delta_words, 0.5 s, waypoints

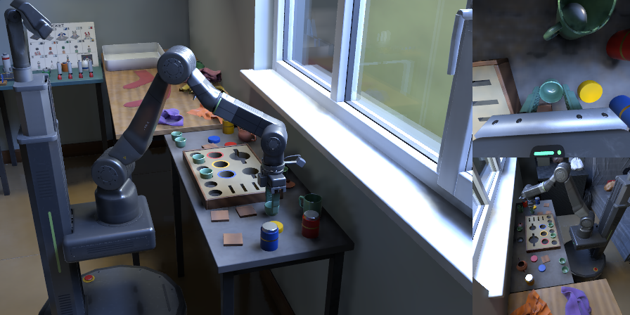R 113 811 1398, 0 100 0, 27 0 -96, 45. Base. Camera 1584, 0 42 91, 100 0 0

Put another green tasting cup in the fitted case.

R left 63 up 46 away 28 close 10 B500500500
